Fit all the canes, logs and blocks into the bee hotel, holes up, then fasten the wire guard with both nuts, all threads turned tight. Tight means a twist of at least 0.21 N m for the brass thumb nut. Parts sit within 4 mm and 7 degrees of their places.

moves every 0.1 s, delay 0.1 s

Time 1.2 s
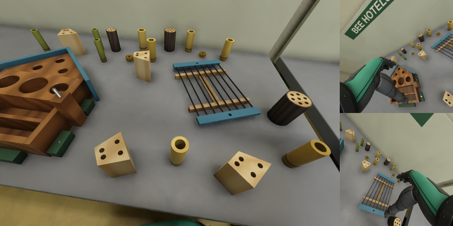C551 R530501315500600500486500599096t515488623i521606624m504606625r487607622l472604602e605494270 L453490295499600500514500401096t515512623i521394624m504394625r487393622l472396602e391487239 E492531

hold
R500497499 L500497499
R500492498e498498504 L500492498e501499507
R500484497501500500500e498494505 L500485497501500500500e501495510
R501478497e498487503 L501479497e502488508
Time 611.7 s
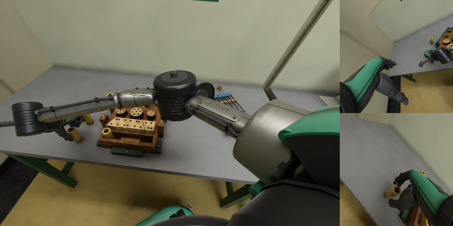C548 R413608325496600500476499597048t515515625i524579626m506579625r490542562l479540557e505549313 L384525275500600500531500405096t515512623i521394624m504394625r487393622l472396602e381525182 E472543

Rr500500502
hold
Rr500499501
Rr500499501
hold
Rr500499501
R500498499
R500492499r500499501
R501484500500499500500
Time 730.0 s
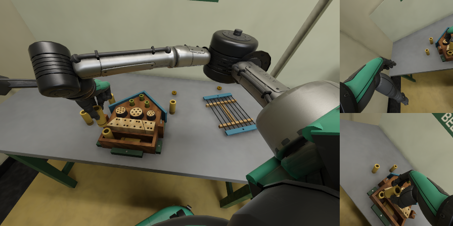C548 R444576323500600499476501597023t515528624i524566625m507566625r490543556l478542551e530532328 L384525275500600500531500405096t515512623i521394624m504394625r487393622l472396602e381525182 E472543

R434509504r500500501e443502473
R441521504502500501500t501505499l500499501e450507471
R461540503t501508498i499495499m500497499e468517478
R483555502t501511498i499493499m500496499e486525488
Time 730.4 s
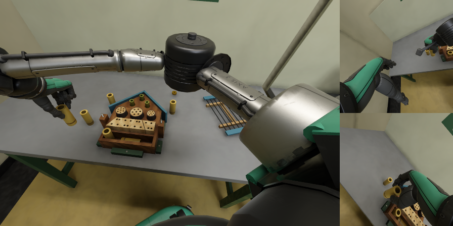C548 R417580324501600500476500597024t515528624i524566625m507566625r490543557l478541552e507533318 L384525275500600500531500405096t515512623i521394624m504394625r487393622l472396602e381525182 E472543

R497557501r500500499l500501499e498530495
R501547501e501532495
R501531500t501509498i499494498m500497499e501524496
R501517500t501507498i499496498m500498499
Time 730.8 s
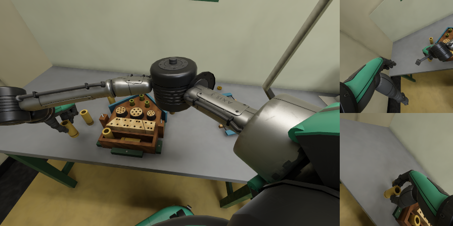C548 R413600324500600501476500597023t515528624i524566626m507566625r490543556l478542551e503544313 L384525275500600500531500405096t515512623i521394624m504394625r487393622l472396602e381525182 E472543

R500509500t501505499i499497499m500499500r500500501l501500501
R501505500t501504499r500499502l501499502
Rt501506498i499495499m500498499
Rm500497499r500500501
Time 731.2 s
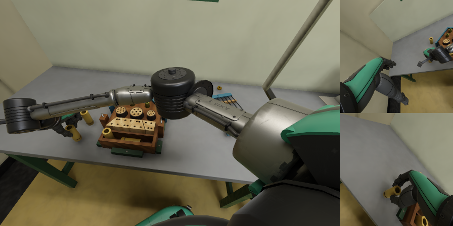C548 R413606324500600501476499597024t515528624i524567626m507567625r490542557l478542552e504547313 L384525275500600500531500405096t515512623i521394624m504394625r487393622l472396602e381525182 E472543

R500500500
Rt501509498i499494498m500496499r500501499l500500499
Rt502513497i499493498m500495498
Ri499493498r500501498l500501499
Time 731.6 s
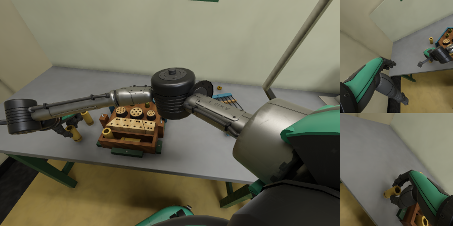C548 R413606324500600501476499597023t515528624i524566625m507566625r490542558l478541553e504547313 L384525275500600500531500405096t515512623i521394624m504394625r487393622l472396602e381525182 E472543

Rt502513497l500501499
R500502500t501513497
R500505500501500499500
R500506500t501512497m500496499
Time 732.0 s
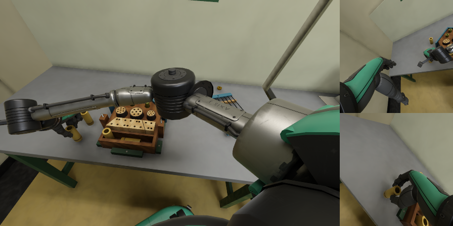C548 R413606324500600501476499597023t516528624i524566625m507566625r490543556l478542551e504547313 L384525275500600500531500405096t515512623i521394624m504394625r487393622l472396602e381525182 E472543

R500504500
R500503500t501510498i499494499
Rm500497499
Rt501509498
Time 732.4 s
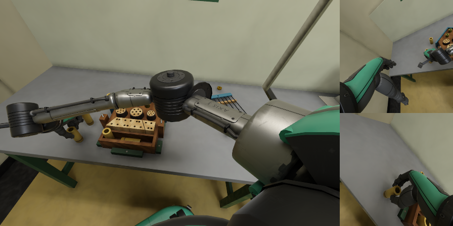C548 R413608325501600502476498597023t515528624i524566625m507566625r490543556l478542551e503548312 L384525275500600500531500405096t515512623i521394624m504394625r487393622l472396602e381525182 E472543

Rt501508498i499495499
Rt501507499m500498500
R500500500t501506499i499496499r500499501
Rt500504499i500497499m500499500l501500501
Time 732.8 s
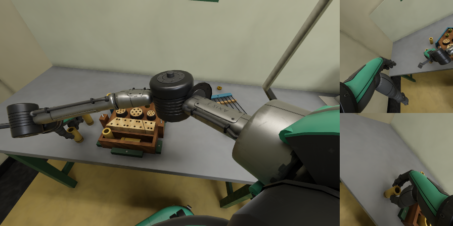C548 R413608324500600502476498597024t515528625i524567626m507567625r490543556l478542551e503548312 L384525275500600500531500405096t515512623i521394624m504394625r487393622l472396602e381525182 E472543

Rt500502500i500499500r499500500l500500501
Rt500499500i500501500m500500499r500501499l500500499
Rm500501500l500500499
Rt500498500i500502500m500502500
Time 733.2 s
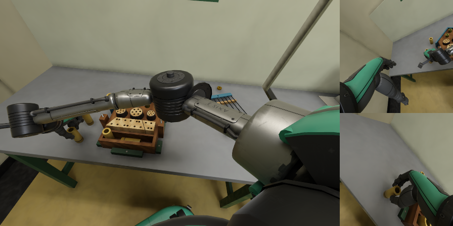C548 R413608325500600502476498597026t515527625i524568626m507567625r490543556l478542551e503548312 L384525275500600500531500405096t515512623i521394624m504394625r487393622l472396602e381525182 E472543

Rt500498500i500503500m500503500
Rt500494500i500506500m500506500r500499502l500500501
Rt500489500i500510500m500511500r499500503
Rt500489500i500509500r500498505l501498505
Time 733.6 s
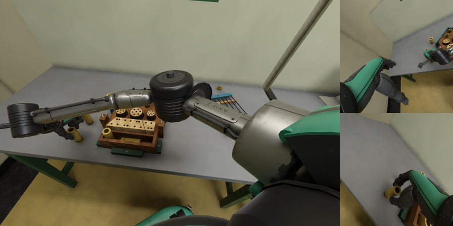C548 R413609324500600502476498597035t515523625i524572626m507572625r490543557l478542551e503549312 L384525275500600500531500405096t515512623i521394624m504394625r487393622l472396602e381525182 E472543

Rr500499503l501497505
Rr500497504l501498505
Rr500498504l500499504
Rl500500502
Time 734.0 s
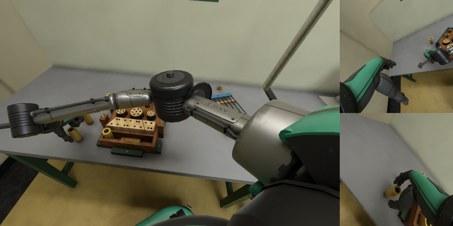C548 R413609324500600502476498597051t515514625i524580626m507580625r490540562l479539557e503549312 L384525275500600500531500405096t515512623i521394624m504394625r487393622l472396602e381525182 E472543

Rr500500502l500500502
Rr500501502
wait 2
R500492500
R500483500
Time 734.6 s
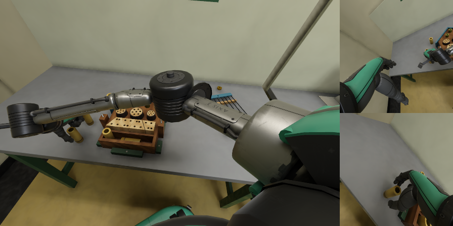C548 R413609325500600502476498597052t515513625i524580626m507580625r490540566l478539560e503549312 L384525275500600500531500405096t515512623i521394624m504394625r487393622l472396602e381525182 E472543

R500468500
R501458499499500500500
R501456499e500478505
R501462500498500500500
